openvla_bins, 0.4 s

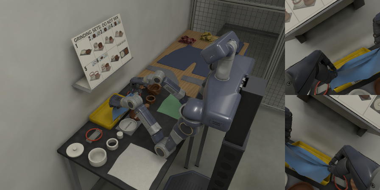R -78 -30 1631, -40 69 60, -80 -58 14, 0, tips 14 32 125, 18 46 124, 6 45 63, -10 43 55, -22 42 51. L -171 67 1509, -22 50 84, 80 58 -14, 0, tips 14 -29 124, 18 -43 123, 7 -45 63, -10 -43 56, -22 -42 51. Base. Camera 1170, 1 -78 -63

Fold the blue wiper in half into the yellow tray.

95 117 145 129 128 130 0 130 136 122 130 120 121 128 128 128 128 128 128 128 128 128 95 117 145 129 128 129 0 128 128 128 128 128 128 128 128 128 128 128 128 128 128 128 128 128 128
